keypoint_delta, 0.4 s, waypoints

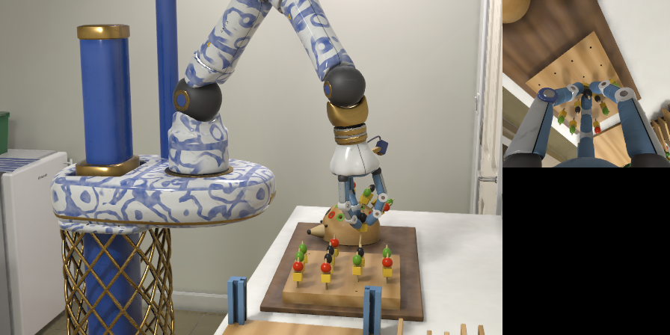R 203 384 1368, 14 99 2, 27 -2 -96, 12, tips 0 -13 147, 13 7 147, -12 7 147. Base. Camera 503, 0 20 98, 100 1 0

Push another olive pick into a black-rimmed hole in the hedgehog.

R545490521483481566468496589t500505498i493497497m507495496 B500500500
